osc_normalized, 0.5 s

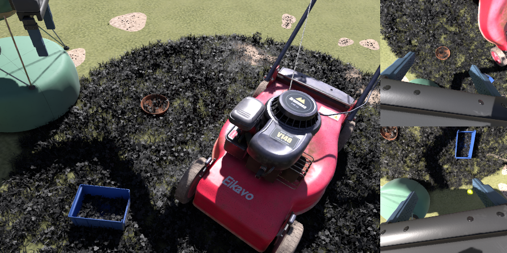R 371 -528 659, 1 1 -100, 1 -100 -1, 110. L 882 -93 654, 0 0 -100, 0 -100 0, 110. Camera 600 -1197 1060, 16 64 -75, 99 -15 7

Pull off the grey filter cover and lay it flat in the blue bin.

[0.584, -0.058, -0.205, 0.259, -0.214, 0.259, -1.00, 0.000, 0.000, 0.000, 0.000, 0.000, 0.000, -1.00]
